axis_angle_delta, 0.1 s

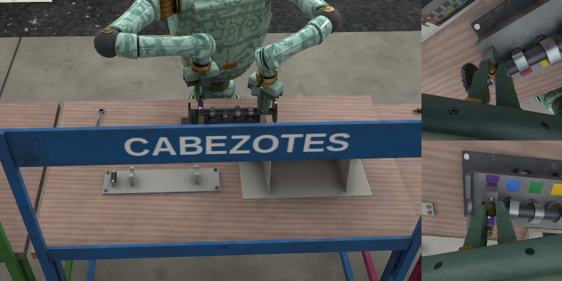R 379 -202 161, -1 0 -100, 0 100 0, 13. L 491 -19 146, 0 0 -100, -88 -48 0, 12. Base. Camera 1720 -679 1359, -66 25 -70, 35 94 1

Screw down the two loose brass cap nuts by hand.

right position: -0.2 0.0 -0.2; gripper: 0.9
left position: 0.0 0.0 0.0; gripper: 0.9
base: 0.0 0.0 0.0
